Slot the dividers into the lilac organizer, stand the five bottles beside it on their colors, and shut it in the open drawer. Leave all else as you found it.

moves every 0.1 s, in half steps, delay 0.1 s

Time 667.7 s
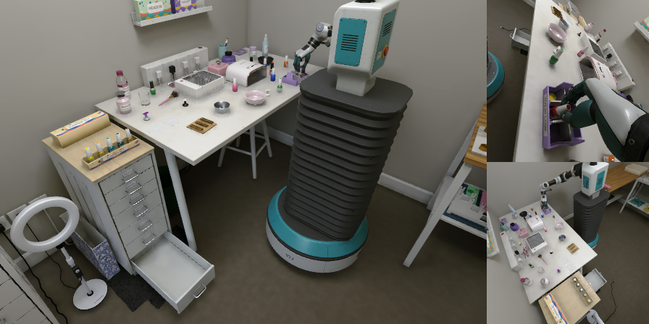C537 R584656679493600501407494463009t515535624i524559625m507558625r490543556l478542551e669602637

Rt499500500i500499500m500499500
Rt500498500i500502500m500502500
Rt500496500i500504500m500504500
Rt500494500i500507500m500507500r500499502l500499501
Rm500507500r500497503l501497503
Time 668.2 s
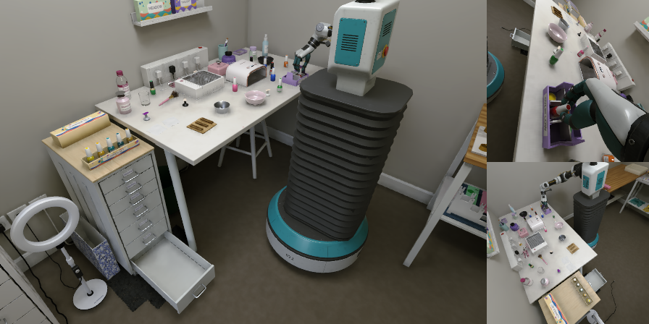C537 R585656679493600502407494463016t515531625i524562625m507562625r490543556l478542551e669602637

Rt500497500i499502500m500504500r500498506l500498505
Rm500501500
Rr500500503l500500502
Rr500500502l501500502
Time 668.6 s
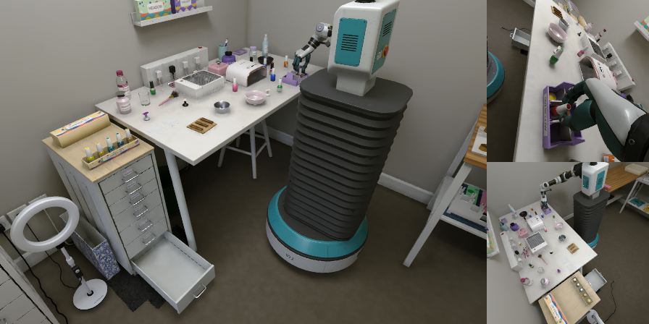C537 R585656679493600501407494463024t514527625i523566625m507567626r490540562l478539556e669602637

R500480498r500500502
R500452498500502500500r500500502
R488440508500510500500r500500502l500500502
R470452526500522500500r500500502
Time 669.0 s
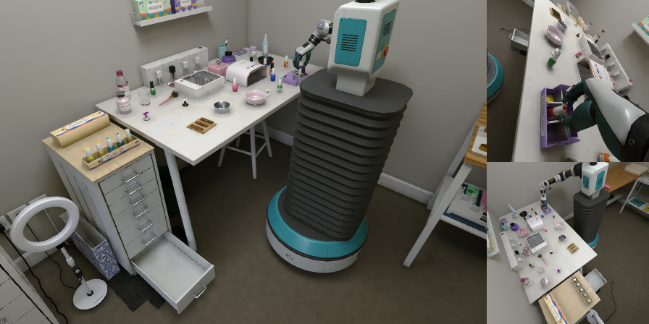C537 R585652679493600502407494463024t514527625i523565625m507566626r490540564l479539557e670598639

R452472540498532500500l500500502
R446488546498538500500r500500501
R444494548498540500500
R444496550500540500500
